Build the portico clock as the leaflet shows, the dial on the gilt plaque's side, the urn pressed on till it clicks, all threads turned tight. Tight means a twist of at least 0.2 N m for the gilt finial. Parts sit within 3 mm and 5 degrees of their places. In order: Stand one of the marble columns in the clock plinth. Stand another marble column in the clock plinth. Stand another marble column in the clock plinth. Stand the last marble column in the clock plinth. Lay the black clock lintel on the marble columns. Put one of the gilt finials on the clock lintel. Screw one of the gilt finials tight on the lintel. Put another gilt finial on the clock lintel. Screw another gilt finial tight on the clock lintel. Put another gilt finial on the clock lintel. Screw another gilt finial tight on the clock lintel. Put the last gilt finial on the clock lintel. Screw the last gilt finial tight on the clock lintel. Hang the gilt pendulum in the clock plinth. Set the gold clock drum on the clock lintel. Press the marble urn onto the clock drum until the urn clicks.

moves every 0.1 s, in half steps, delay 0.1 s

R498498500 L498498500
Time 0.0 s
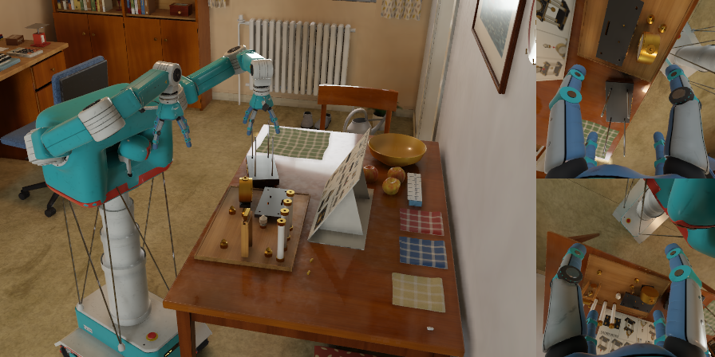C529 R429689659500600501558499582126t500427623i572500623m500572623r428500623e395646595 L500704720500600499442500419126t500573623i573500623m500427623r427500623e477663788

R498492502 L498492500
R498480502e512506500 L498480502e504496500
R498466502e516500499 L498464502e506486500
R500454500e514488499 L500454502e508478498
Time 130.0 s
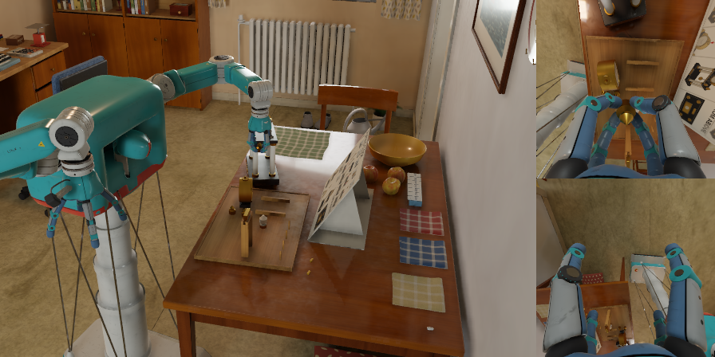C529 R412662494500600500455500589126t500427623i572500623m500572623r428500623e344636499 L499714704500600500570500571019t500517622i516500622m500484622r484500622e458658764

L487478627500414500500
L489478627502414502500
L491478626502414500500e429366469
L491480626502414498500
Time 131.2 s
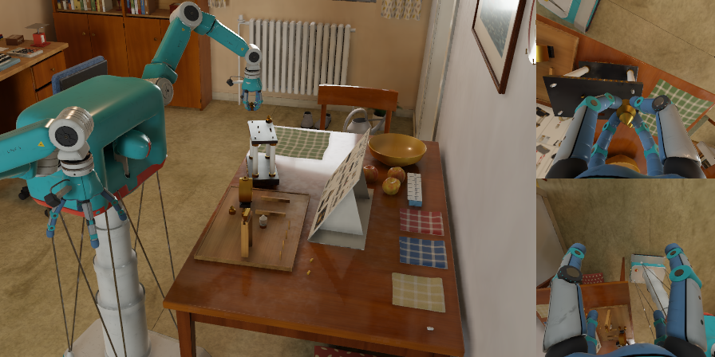C529 R411662494500600500455500589126t500427623i572500623m500572623r428500623e344636499 L491710780500600500414500552019t500517622i516500622m500484622r484500622e433618760

L498526506
hold
hold
hold
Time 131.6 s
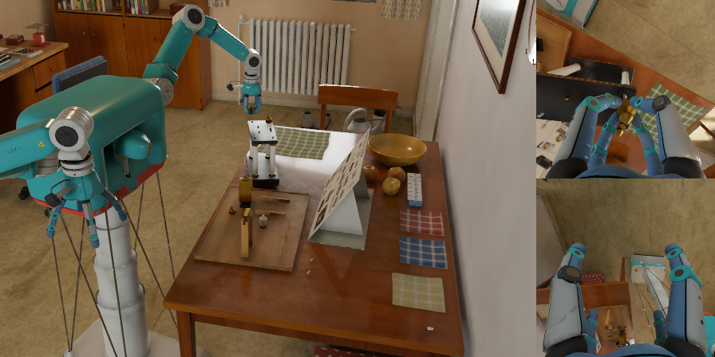C529 R411662494500600500455500589126t500427623i572500623m500572623r428500623e344636499 L491713781500600500414500551019t500517622i516500622m500484622r484500622e434619761

hold
L502518500500462500500
L506536500500428500500
L506536500500438500500
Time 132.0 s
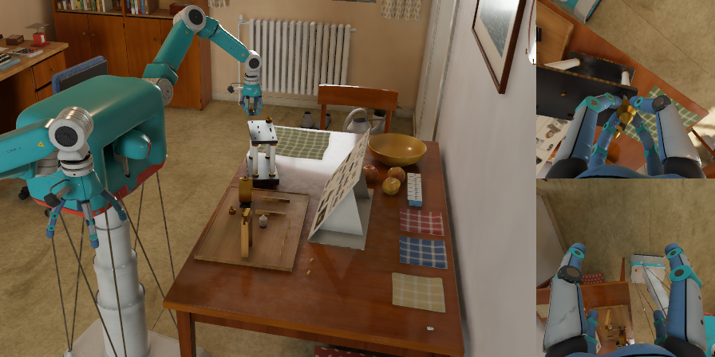C529 R411662494500600500455500589126t500427623i572500623m500572623r428500623e344636499 L492717781500600500404500527019t500517622i516500622m500484622r484500622e436621761

L502524500500464500500
L500516500500484500500
L498512500
hold
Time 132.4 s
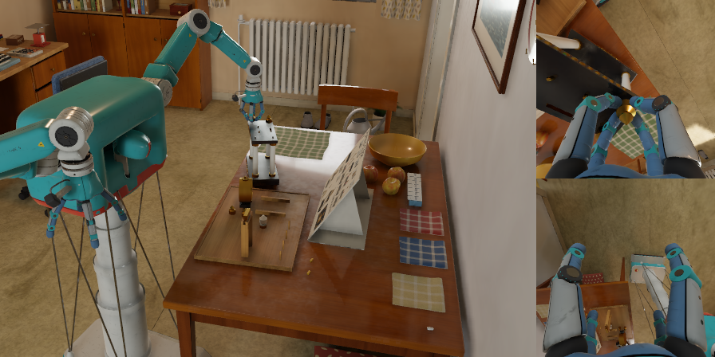C529 R411662494500600500455500589126t500427623i572500623m500572623r428500623e344636499 L492722781500600500401500511019t500517622i516500622m500484622r484500622e438624762

L500500500
hold
hold
L500498500500506500500
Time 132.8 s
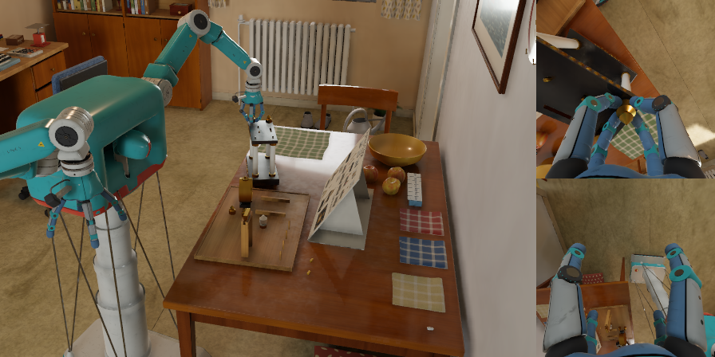C529 R411662494500600500455500589126t500427623i572500623m500572623r428500623e344636499 L492722781500600500401500511019t500517622i516500622m500484622r484500622e438624762

L500498500500538500500
L498500500500574500500
L498500500498590500500
L500500500498592500500
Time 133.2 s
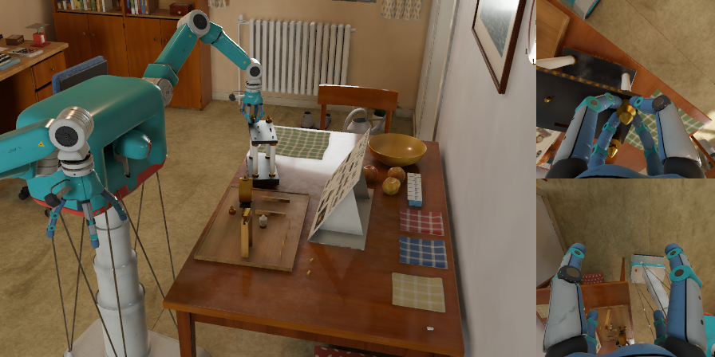C529 R412662494500600500455500589126t500427623i572500623m500572623r428500623e344636499 L492723781500600500415500553019t500517622i516500622m500484622r484500622e438625763

L500500500500594500500
L500500500500594500500
L500500500498594500500
L500500500498594500500
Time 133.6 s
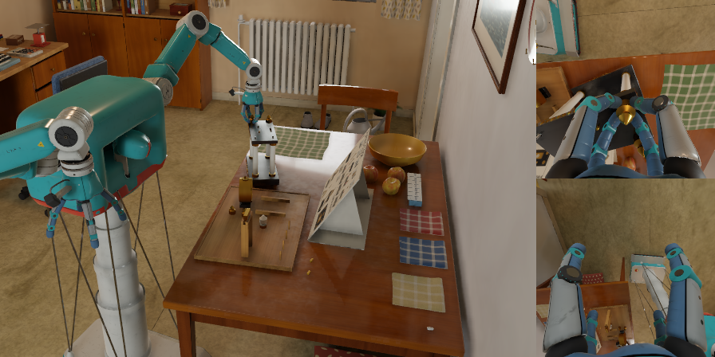C529 R411662494500600500455500589126t500427623i572500623m500572623r428500623e344636499 L492723781500600500469500595019t500517622i516500622m500484622r484500622e437626764

L500500500500594500500
L500500500500592500500
L500500500498592500500
L500500500498594500500
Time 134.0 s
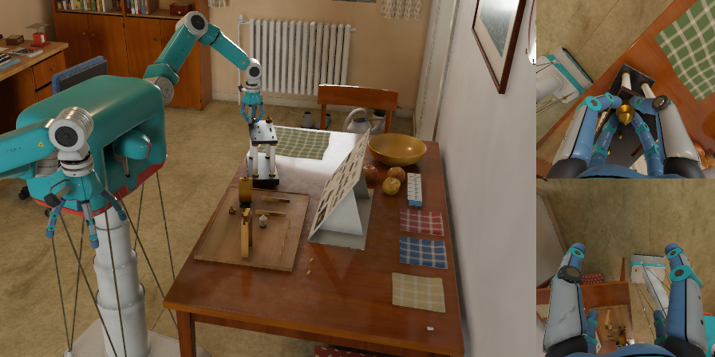C529 R411662494500600500455500589126t500427623i572500623m500572623r428500623e344636499 L492723781500600500536500593019t500517622i516500622m500484622r484500622e436627765

L500500500498594500500
L500500500500594500500
L500500500500594500500
L500498500498594500500
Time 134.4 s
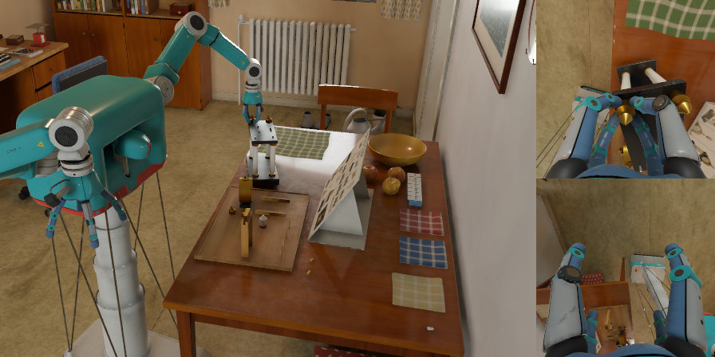C529 R411662494500600500455500589126t500427623i572500623m500572623r428500623e344636499 L492723781500600500588500548019t500516622i516500622m500484622r484500622e435627766

L500498500498594500500
L500500500498592500500
L500500500500592500500
L500500500500594500500
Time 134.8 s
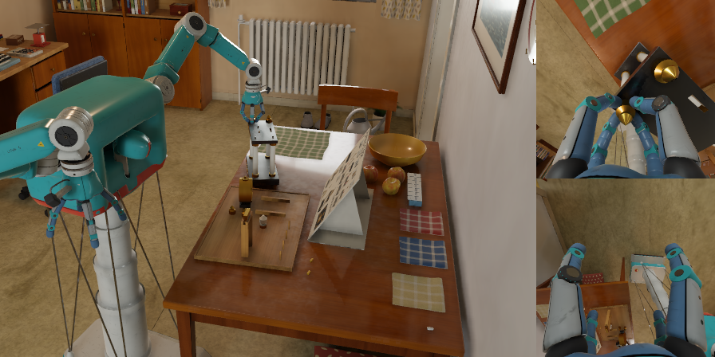C529 R411662494500600500455500589126t500427623i572500623m500572623r428500623e344636499 L492723781500600500598500482019t500516622i516500622m500484622r484500622e434628766

L500500500498594500500
L500500500498594500500
L500498498500594500500
L500498498500594500500
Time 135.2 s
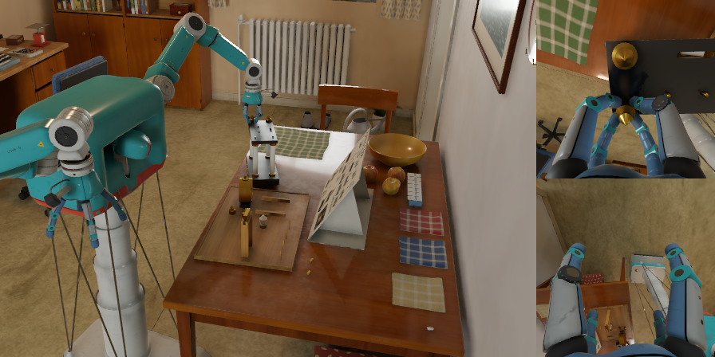C529 R411662494500600500455500589126t500427623i572500623m500572623r428500623e344636499 L492723781500600500563500423019t500516622i516500622m500484622r484500622e434628767

L500498500498594500500
L500498500498594500500
L500500498500594500500
L500500498500594500500
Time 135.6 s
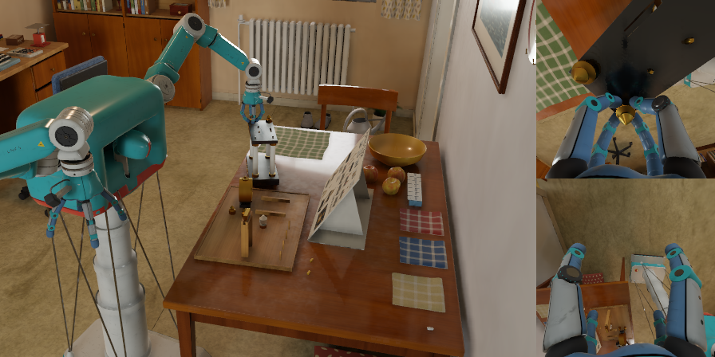C529 R411662494500600500455500589126t500427623i572500623m500572623r428500623e344636499 L492723781500600500499500400019t500516622i516500622m500484622r484500622e433629767

L500498498498592500500
L500498500498592500500
L500500498500594500500
L500500498500592500500
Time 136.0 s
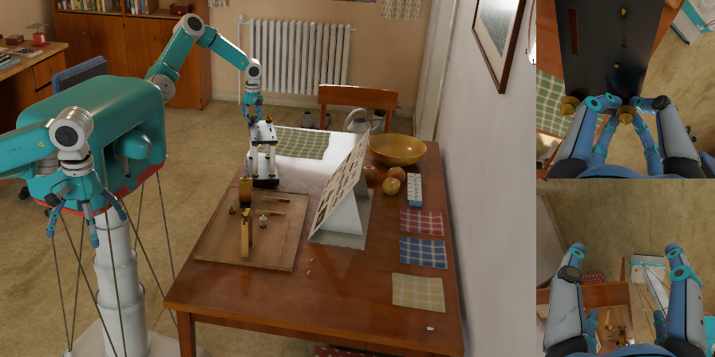C529 R411662494500600500455500589126t500427623i572500623m500572623r428500623e344636499 L492723781500600500436500424019t500516622i516500622m500484622r484500622e433630768

L500498500500562500500t500489494r518499490
L500498500500526500500
hold
hold
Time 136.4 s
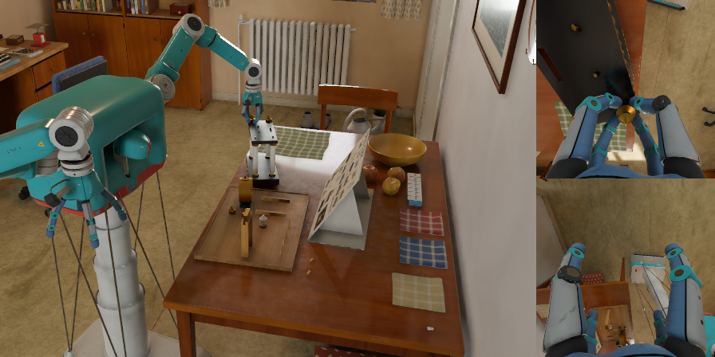C529 R411662494500600500455500589126t500427623i572500623m500572623r428500623e344636499 L492723781500600500417500445019t500516622i516500622m500484622r484500622e433630768

Lt500491495i486499493m500515492r515499492
Lt500496498i494500497m500506497r507500497
Lt500501500i501500500m500499500r499500500
Lt500502500i502500500m500498500r498500500
Lt500503500i503500500m500497500r497500500
Lt500504500i504500500m500496500r497500500
Lt500506500i506500500m500493500r494500500
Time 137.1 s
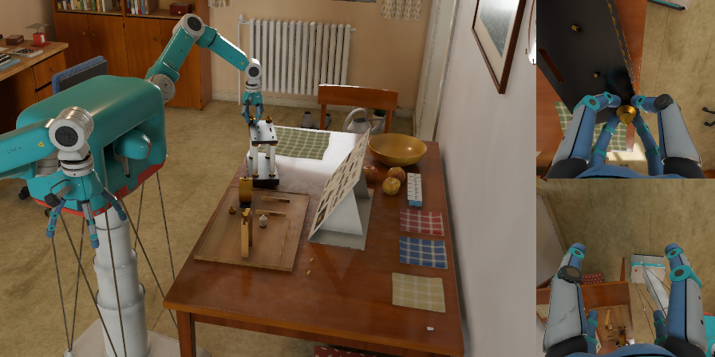C529 R412662494500600500455500589126t500427623i572500623m500572623r428500623e344636499 L492723781500600500417500445026t500520622i519500622m500481622r480500622e433630768

Lt500505501i506500501r495500501
Lm500495501r496500501
Li503500501r497500501
L498498502500498500500t500501500
L498496500500462500500
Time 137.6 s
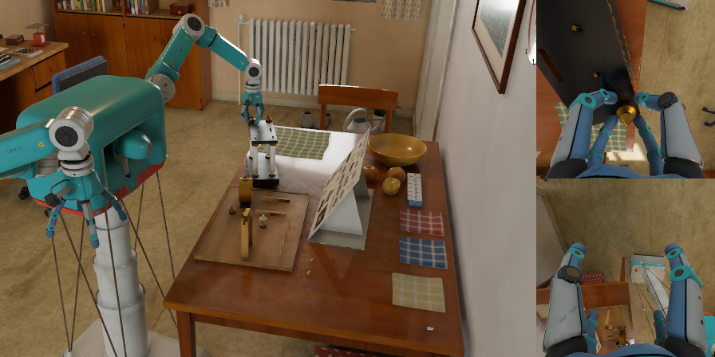C529 R411662494500600500455500589126t500427623i572500623m500572623r428500623e344636499 L492723781500600500417500444037t500525623i525500623m500475623r475500623e433630768

L500494500500416500500
L500492500500392500500
L500492500500388500500
L498494500500388500500
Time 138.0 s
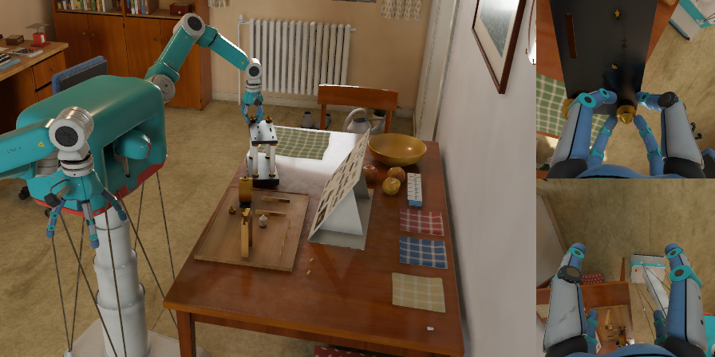C529 R412662494500600500455500589126t500427623i572500623m500572623r428500623e344636499 L492722781500600500463500407038t500526623i525500623m500474623r475500623e433629767

L498496500500386502500
L500496500502386502500
L500496500502386500500
L500496502502388500500
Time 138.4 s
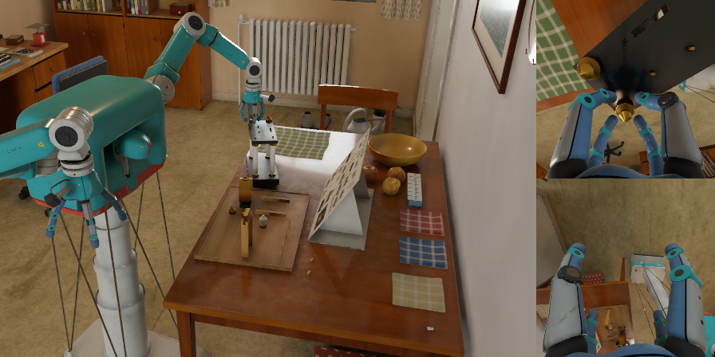C529 R412662494500600500455500589126t500427623i572500623m500572623r428500623e344636499 L492722780499600500545500411038t500526623i525500623m500474623r475500623e434627766

L498496500500388500500
L498498500500386500500
L500498500502386500500
L500498500502386502500e502500500
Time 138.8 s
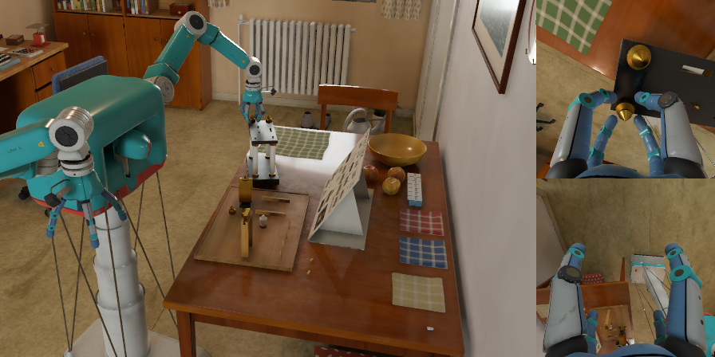C529 R411662494500600500455500589126t500427623i572500623m500572623r428500623e344636499 L492721781500600499597500474038t500526623i525500623m500474623r475500623e435626765

L498498500502386502500
L498498502502388500500
L498498502502388500500
L500498500502386500500
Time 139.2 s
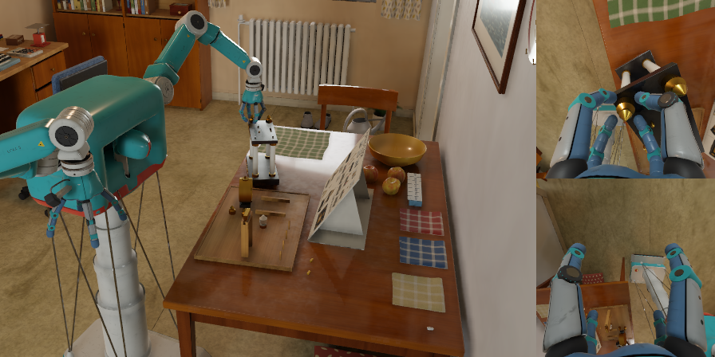C529 R411662494500600500455500589126t500427623i572500623m500572623r428500623e344635499 L492721781500600500584501554038t500526623i525500623m500474623r475500623e436625764

L500498500502386500500
L500498500500386500500
L500498500500386500500
L498496500502386500500
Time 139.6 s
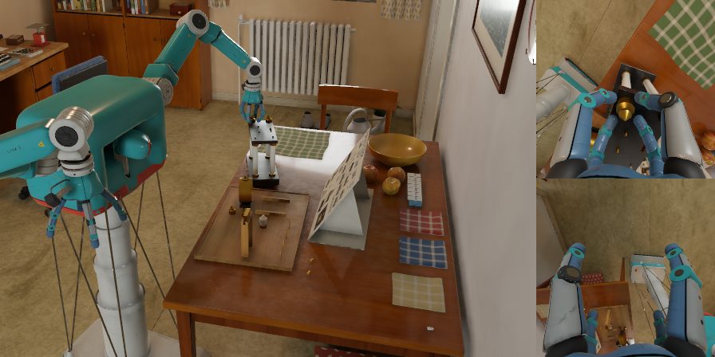C529 R411662494500600500455500589126t500427623i572500623m500572623r428500623e344635499 L492722780500600499515501599038t500526623i525500623m500474623r474500623e438624763

L498498500502388502500
L500498500500388502500
L500498502500386500500t500498500i497500500m500503500r503500500
L498500502502386500500t500490500i489500500m500511500r511500500
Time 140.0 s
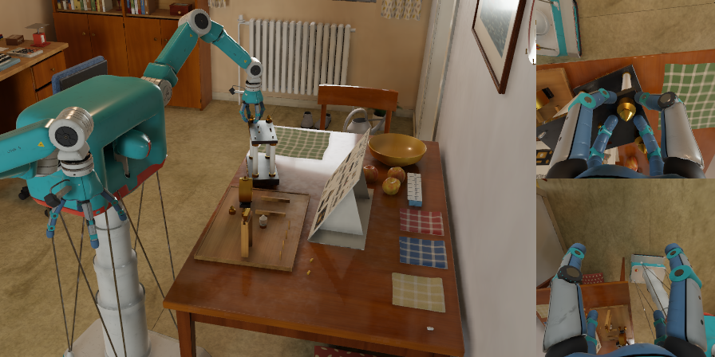C529 R412662494500600500455500589126t500427623i572500623m500572623r428500623e344635499 L492722781499600499437500577038t500526623i525500623m500474623r475500623e440622760

L498504500502390500500t500489501i488500500m500512500r512500500
L500504500500426500500t500495500i496500499m500504499r504500499e506502496
L500500500500470500500t500495498i491500496m500509496r509500496
L498500500500494500500t500491494i485500492m500515492r515500492
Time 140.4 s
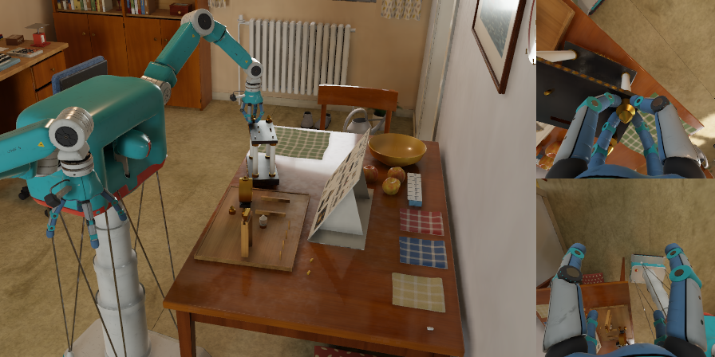C529 R411662494500600500455500589126t500427623i572500623m500572623r428500623e344636499 L492722781500600499403500524022t500518624i518500624m500482624r482500624e442622759

L500498500t500487492i480500489m500520489r520500489
L500498500500502500500t500488494i481500490m500519490r519500490
L500496500500536500500
L500496500498582500500
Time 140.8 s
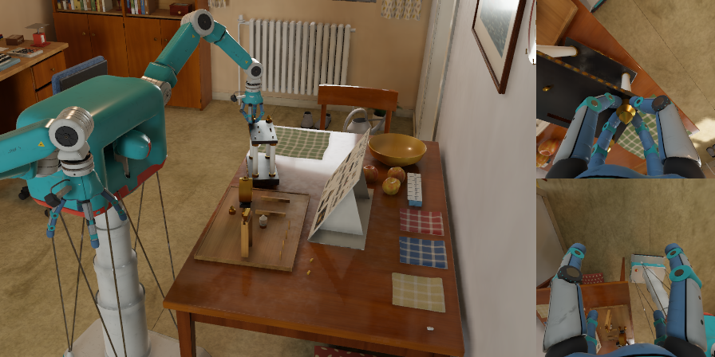C529 R412662494500600500455500589126t500427623i572500623m500572623r428500623e344636499 L492723781500600500403500526019t500516622i516500622m500484622r484500622e442622759

L498498500498606500500
L498498500498610498500t500488494
L500496500498610498500
L500498500500612500500
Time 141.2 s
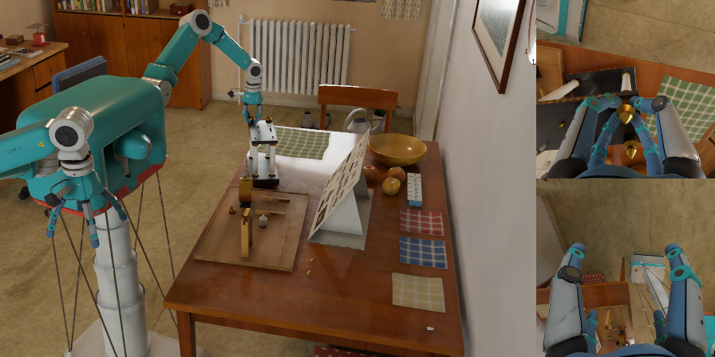C529 R412662494500600500455500589126t500427623i572500623m500572623r428500623e344636499 L492723781500600499448501586019t500516622i516500622m500484622r484500622e439624762

L500498500500612500500
L500498500498612500500
L500498500498610500500
L500498500498610498500
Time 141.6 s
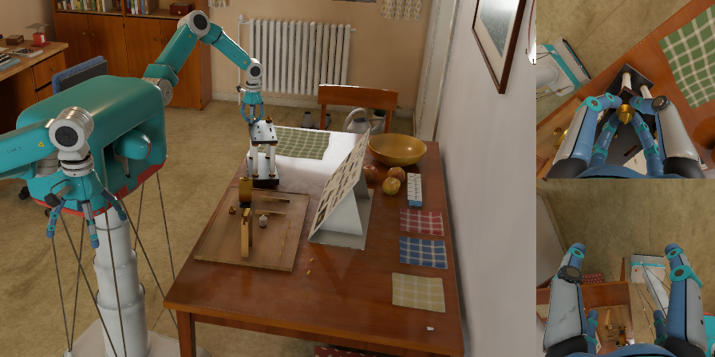C529 R411662494500600500455500589126t500427623i572500623m500572623r428500623e344636499 L492723781499600499528501596019t500516622i516500622m500484622r484500622e438625763

L500498500498612498500
L500498500498612498500
L500498500500612500500
L500498500500610500500
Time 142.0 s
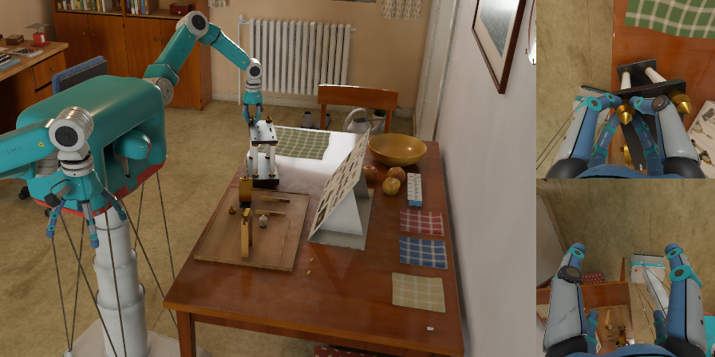C529 R411662494500600500455500589126t500427623i572500623m500572623r428500623e344636499 L492723781500600499589501545019t500516622i516500622m500484623r484500622e436626765

L500498500498610500500
L500498500498612500500
L500498500498612498500
L500498498498612498500
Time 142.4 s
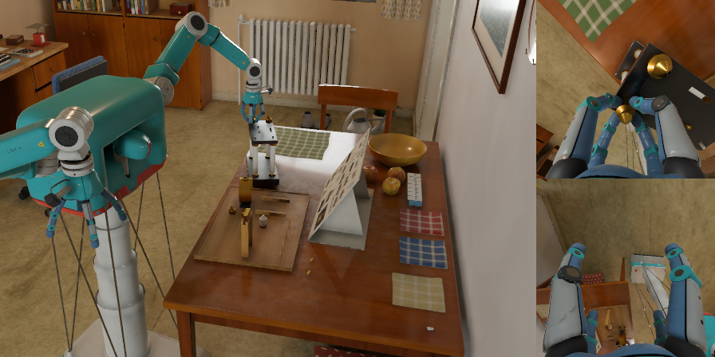C529 R411662494500600500455500589126t500427623i572500623m500572623r428500623e344636499 L492723781499600500594501465019t500516622i516500622m500484623r484500622e435627766

L500498498498612500500
L500498498498612500500
L500498498498610500500
L500498498498610500500
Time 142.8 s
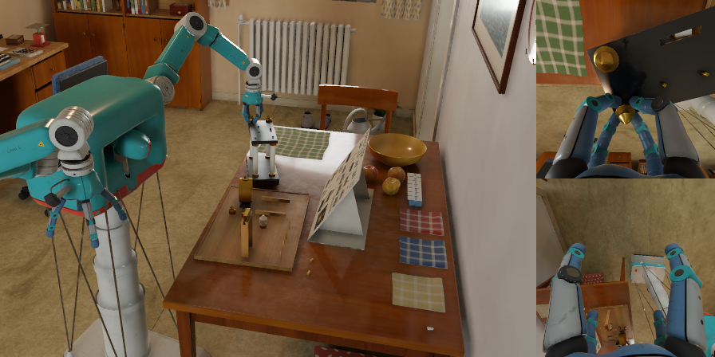C529 R411662494500600500455500589126t500427623i572500623m500572623r428500623e344636499 L492723781500600500537500407019t500516622i516500622m500484623r484500622e434628766

L500498500498612500500
L500498500498612500500t500490495i484501492m500516492r516501492
L500498498498612500500t500496498i493500497m500507497r507500497
L500498498498608498500t500501500i501500500m500499500r499500500
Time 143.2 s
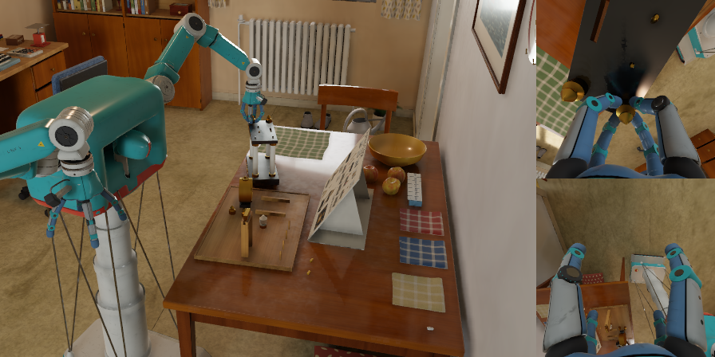C529 R411662494500600500455500589126t500427623i572500623m500572623r428500623e344636499 L492723781499600499457499410019t500516622i516500622m500484623r484500623e434629767

L500498500500574498500t500502500i502500500m500498500r498500500
L498498500500530500500t500503500i503500500m500497500r498500500
Lt500504500i504500500m500496500r497500500
Lt500506500i507500500m500493500r494500500
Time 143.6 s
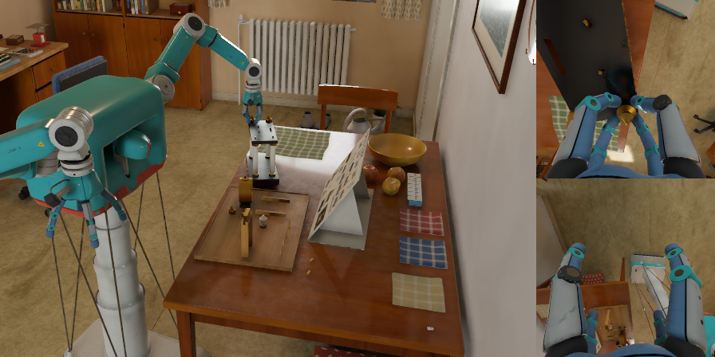C529 R411662494500600500455500589126t500427623i572500623m500572623r428500623e344636499 L492723781500600499423499436025t500519622i518500623m500481623r481500623e433629767

L500498500500500500500r494500500
L500496500500480500500t500504500e496504504
L500494502502436500500
L500494502502402500500i502500500
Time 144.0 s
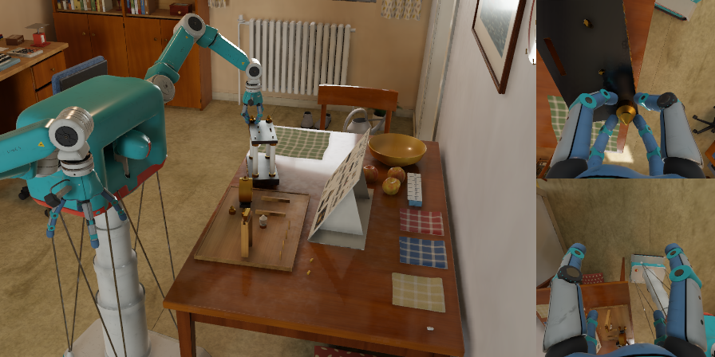C529 R412662494500600500455500589126t500427623i572500623m500572623r428500623e344636499 L492723780500600499431499427036t500525623i524500623m500475623r475500623e433629768

L498494500502390500500
L498494500502388500500
L498494500500388500500
L500496500500388498500
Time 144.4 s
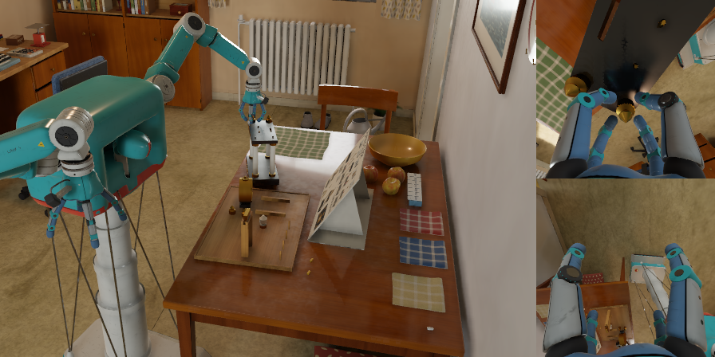C529 R411662494500600500455500589126t500427623i572500623m500572623r428500623e344636499 L492722781500600500505500400037t500525623i526500623m500475623r475500623e434628767

L500498500502388500500
L500498500502390500500
L500498500502388500500
L498498500500388500500
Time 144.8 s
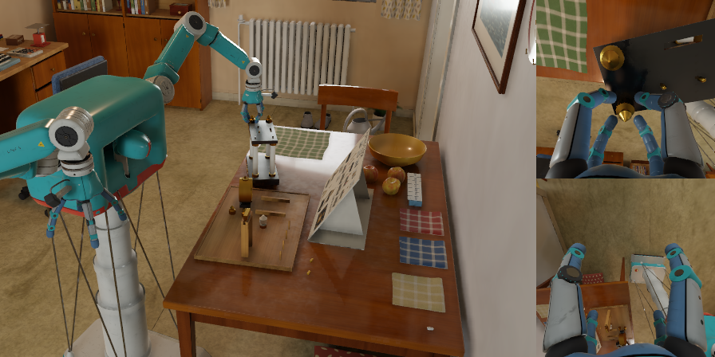C529 R412662494500600500455500589126t500427623i572500623m500572623r428500623e344636499 L492722781500600500577500436037t500525623i526500623m500475623r475500623e435627766

L498498500500388500500
L500496502502388500500
L500496502502388500500
L500498500502390498500e502498498
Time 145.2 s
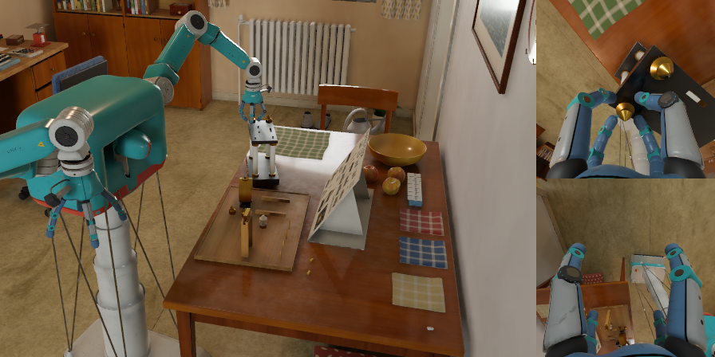C529 R411662494500600500455500589126t500427623i572500623m500572623r428500623e344636499 L492722781500600500599500514037t500525623i526500623m500475623r475500623e436625764

L498498500500390498500
L498498500500388500500
L500498500500388500500
L500498500500388500500
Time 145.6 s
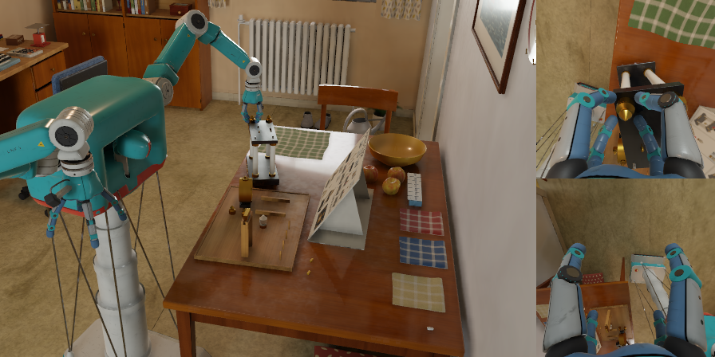C529 R411662494500600500455500589126t500427623i572500623m500572623r428500623e344636499 L492722781500600500557500582037t500525623i526500623m500475623r475500623e437624763

L498498502502388500500
L498498502502388500500
L500498500500388500500
L500496500500388500500
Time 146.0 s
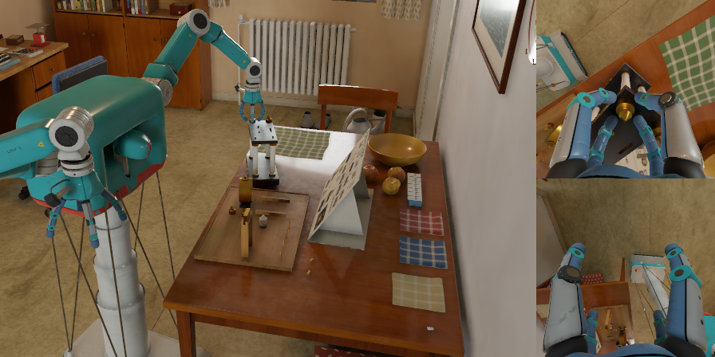C529 R411662494500600500455500589126t500427623i572500623m500572623r428500623e344636499 L492722781500600500478500598037t500525623i526500623m500475623r475500623e439623761

L500496500500390500500
L498500500500390500500t500494500i494500500m500507500r507500500
L498504500500388500500t500489500i489500500m500512500r512500500
L500504500502408500500e510500494
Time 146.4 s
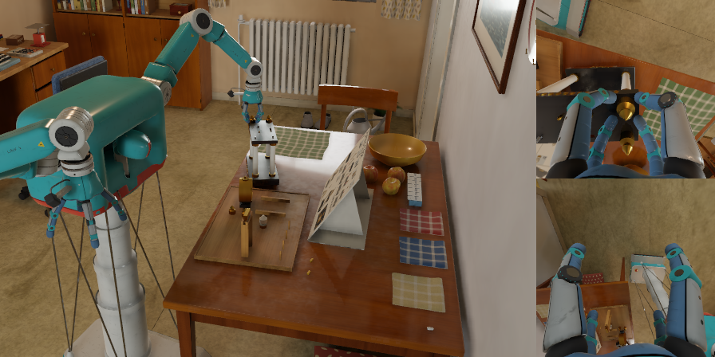C529 R411662494500600500455500589126t500427623i572500623m500572623r428500623e344636499 L492722781500600500413500550033t500523623i524500623m500477623r477500623e442621758

L500500502502452500500t500496501i496500501m500505500r506500500
Li499500500r502500499
Lt500495497i493500497m500508496r509500496
L500500500t500489494i485500492m500516492r516500492
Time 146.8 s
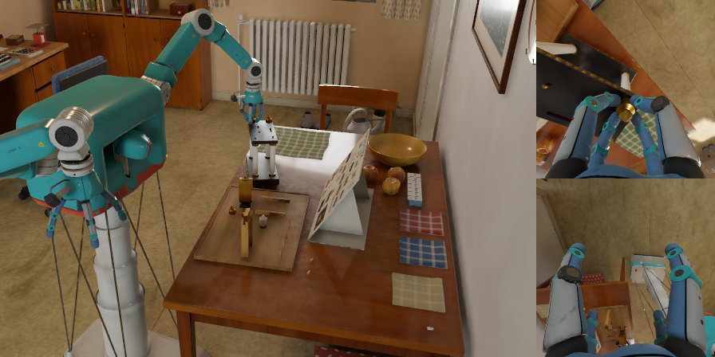C529 R411662494500600500455500589126t500427623i572500623m500572623r428500623e344636499 L492722781500600501402500520022t500518624i518500624m500482624r483500624e442621758

L500500500498522500500t500486492i480500489m500521488r520500488
L500498500498564500500
L500498498500598500500i482500490m500519489r519500489
L500498498500610500500r518500490
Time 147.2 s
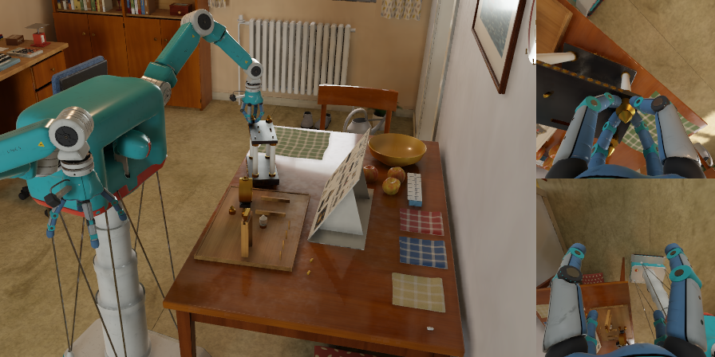C529 R411662494500600500455500589126t500427623i572500623m500572623r428500623e344636499 L492723781500600500413500549019t500516623i517500623m500484623r485500623e441622760

L500498498498612500500
L500498498498612500500
L500498498500612500500
L500498498500612500500
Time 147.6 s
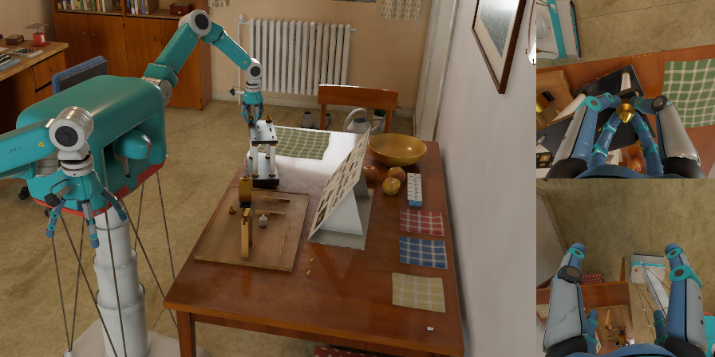C529 R411662494500600500455500589126t500427623i572500623m500572623r428500623e344636499 L492723781500600500477500597019t500516623i517500622m500484623r485500623e439624762

L500498498498612500500
L500498498498612500500
L500498498500612500500
L500498498500610500500
